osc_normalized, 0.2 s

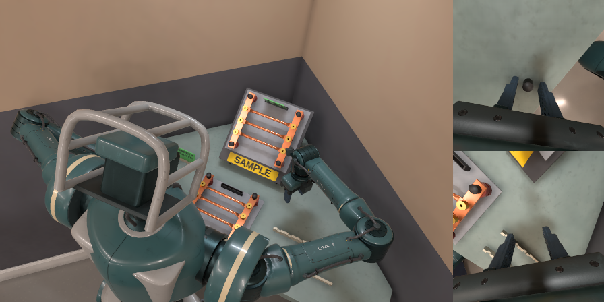R 470 -223 122, 1 0 -100, 86 -50 0, 50. L 244 267 16, 1 0 -100, -95 -31 -1, 36. Base. Camera -228 -315 1178, 56 28 -78, 47 -88 2

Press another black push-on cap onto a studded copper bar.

[0.000, 0.000, 0.000, 0.000, 0.000, 0.000, 0.09, 0.002, 0.002, -0.001, 0.005, 0.006, 0.000, 0.34, 0.000, 0.000, 0.000]
